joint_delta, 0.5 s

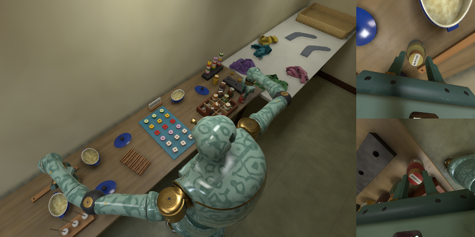R joints 94 98 -98 75 122 -94 -56, 304 -692 942, 1 0 -100, -87 49 -1, 32. L joints 82 48 -68 43 110 -110 -21, 570 521 942, -1 1 -100, 76 65 0, 48. Torso joints 327. Base. Camera -38 331 1958, 41 -41 -82, -68 -73 2

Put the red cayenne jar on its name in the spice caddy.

R514510577512527382558468 L500500500500500500499500 B500500500
